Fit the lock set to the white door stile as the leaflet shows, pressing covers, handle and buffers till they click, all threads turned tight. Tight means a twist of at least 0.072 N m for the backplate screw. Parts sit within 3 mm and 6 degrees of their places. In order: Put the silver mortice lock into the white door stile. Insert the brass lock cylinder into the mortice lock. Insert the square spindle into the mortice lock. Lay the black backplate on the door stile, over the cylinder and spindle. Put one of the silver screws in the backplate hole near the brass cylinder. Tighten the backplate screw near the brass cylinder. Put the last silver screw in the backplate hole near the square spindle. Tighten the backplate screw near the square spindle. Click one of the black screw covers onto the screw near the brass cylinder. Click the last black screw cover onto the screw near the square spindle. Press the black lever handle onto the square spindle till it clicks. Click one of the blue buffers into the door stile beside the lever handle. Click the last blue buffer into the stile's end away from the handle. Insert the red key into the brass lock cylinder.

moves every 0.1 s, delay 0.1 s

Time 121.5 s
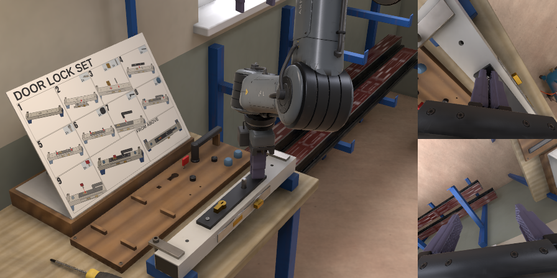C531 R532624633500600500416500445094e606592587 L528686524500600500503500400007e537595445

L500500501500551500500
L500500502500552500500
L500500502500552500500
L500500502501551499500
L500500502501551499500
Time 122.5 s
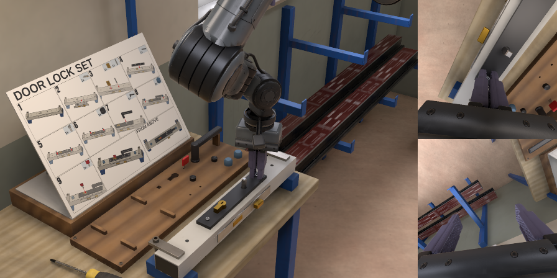C531 R532624633500600500416500445094e606592587 L528686524500600500407500537007e498586457

L501500502500552500500
L501500501500551499500
L501499501500551499500
L501499501500551500500
L501499501501551500500
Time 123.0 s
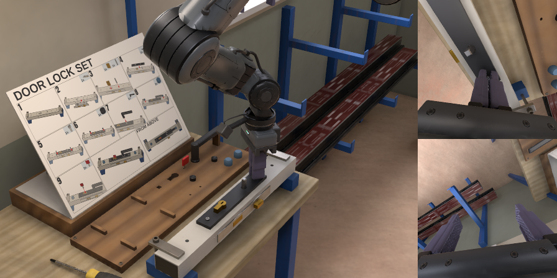C531 R532624634500600500416500445094e606592587 L527686524500600499481501598007e489582465

L501499501500551499500
L501499501500551499500
L501499501500552500500
L501499501500552500500
L500499501500551499500
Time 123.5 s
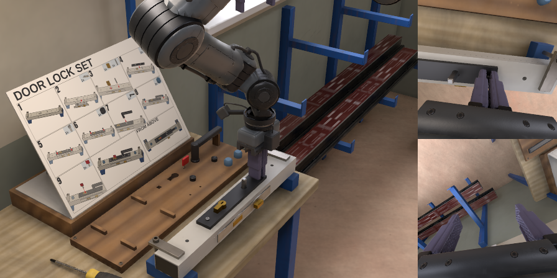C531 R532624634500600500416500445094e606592587 L528686524500600500572500570007e483579472

L500499501501551499500
L500499501501552500500e490492515
L500499500500552500500
L500499500500552500500
L500499500500552500500
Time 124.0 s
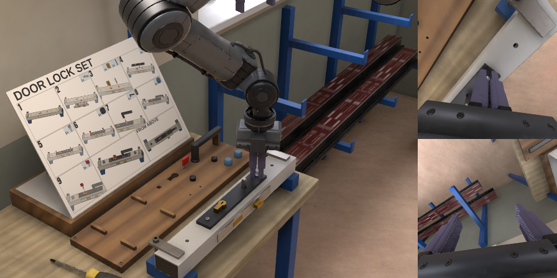C531 R532624634500600500416500445094e606592587 L528686525500600500598500479007e478575480

L500499500500552500500
L499499500500549500500
L499499500500530500500
L499499500500510500500
hold
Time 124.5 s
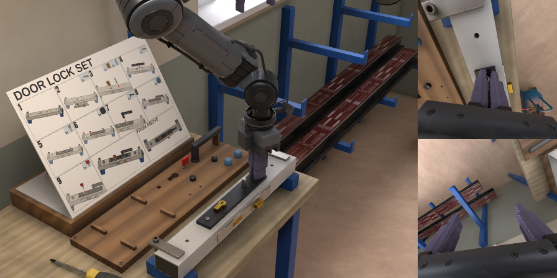C531 R532624634500600500416500445094e606592587 L528686524500600500548500413007e476572486

hold
hold
hold
L499499501500500500510
L499499501500500500508
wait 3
